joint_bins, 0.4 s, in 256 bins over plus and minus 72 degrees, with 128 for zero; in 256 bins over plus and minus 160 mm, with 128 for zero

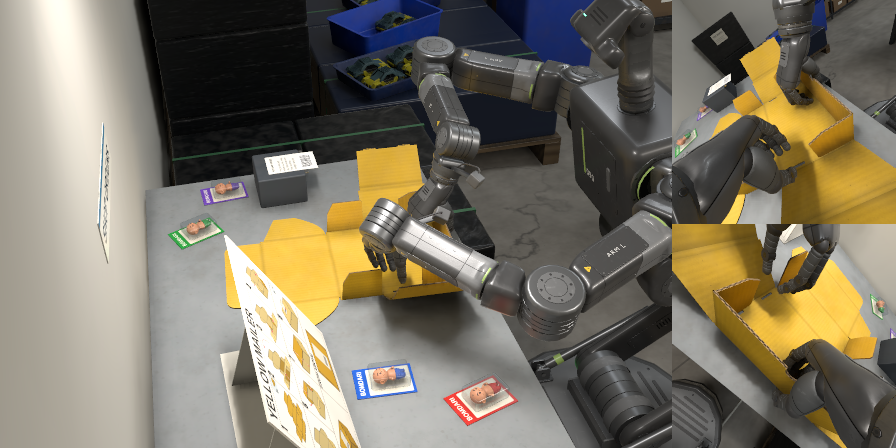R joints 107 35 -98 123 72 -80 81, 415 -74 20, -28 -4 -96, 95 16 -28, 21, tips 15 28 124, 21 63 124, 4 66 124, -12 63 122, -28 65 109. L joints 90 27 -70 75 109 -81 -43, 530 54 56, -17 0 -99, 4 100 0, 25, tips 15 -27 124, 21 -67 125, 4 -67 125, -13 -68 121, -27 -70 109. Torso joints 169. Base. Camera 842 1309 1085, -12 -81 -58, -98 18 -5

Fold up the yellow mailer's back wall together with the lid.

128 128 128 128 128 128 128 52 128 128 128 128 128 128 128 128 128 128 128 128 128 128 128 131 117 131 102 119 132 105 62 128 128 128 128 129 128 128 128 128 128 131 128 128 132 128 128 128 128 128
